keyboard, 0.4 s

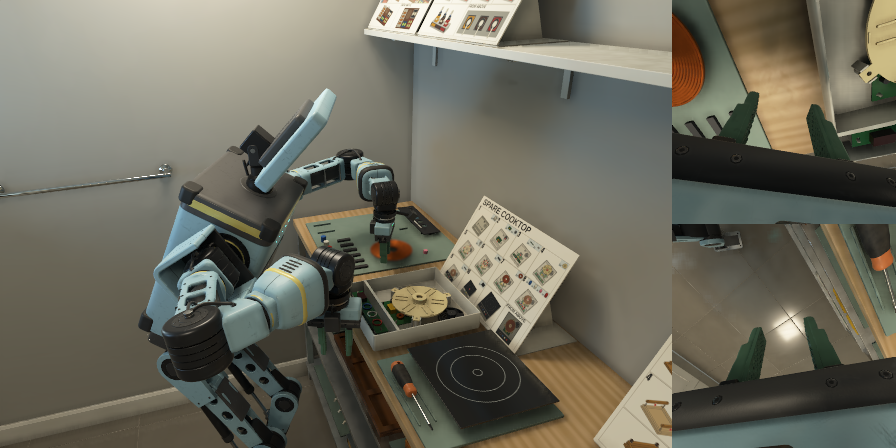R -29 704 884, 0 100 1, 99 0 -12, 44. L 124 756 1404, 1 100 -1, -23 -1 -97, 54. Base. Camera 855, -2 42 91, 100 4 0

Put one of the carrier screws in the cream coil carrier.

L> a39 w83 q14
